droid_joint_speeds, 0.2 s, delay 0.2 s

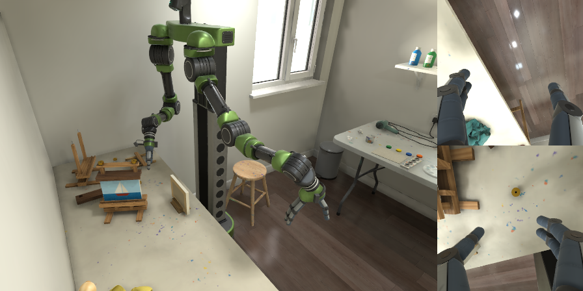R joints -44 -20 121 17 -52 149, 326 46 132, 18 12 -98, -36 -91 -18, 88, tips 0 -53 145, 12 52 147, -12 52 147. L joints 88 50 50 -36 -79 -115, 40 919 258, 0 4 -100, -88 48 2, 126, tips 0 75 145, 12 -74 147, -12 -74 147. Torso joints 694. Base. Camera 736 1346 955, -50 -73 -47, -83 56 1

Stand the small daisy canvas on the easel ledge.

[0.00, 0.00, -0.02, 0.01, 0.02, -0.01, 0.29, 0.000, 0.000, 0.000, 0.000, 0.000, 0.000, 0.000, 0.000, 0.000, 0.00, 0.00, -0.01, 0.00, 0.01, 0.01, 0.00, 0.000, 0.000, 0.000, 0.000, 0.000, 0.000, 0.000, 0.000, 0.000, 0.007, 0.000, 0.000, 0.00]
